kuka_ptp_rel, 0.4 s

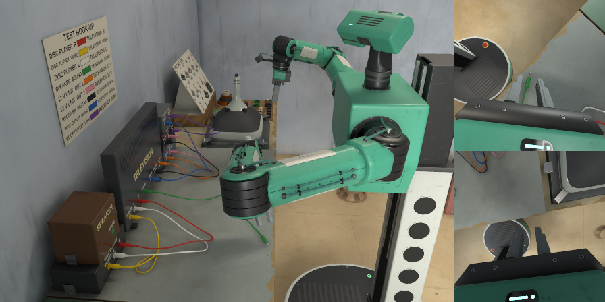R joints 133 87 -104 139 -73 102 -126, 351 -370 269, 14 0 -99, -1 -100 0, 23. L joints 93 37 -107 126 99 -101 -147, 369 198 77, -28 41 -87, 83 55 -1, 28. Torso joints 536. Base. Camera 350 1207 809, 11 -89 -44, -99 -12 -2

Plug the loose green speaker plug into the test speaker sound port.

R: PTP_REL {A1 0.16, A2 -0.17, A3 0.16, A4 -0.21, A5 0.30, A6 0.19, A7 0.02}
L: PTP_REL {A1 0.50, A2 -1.71, A3 -1.27, A4 0.55, A5 -1.76, A6 -0.08, A7 -3.50}
SET_torso({t1 -2.2})
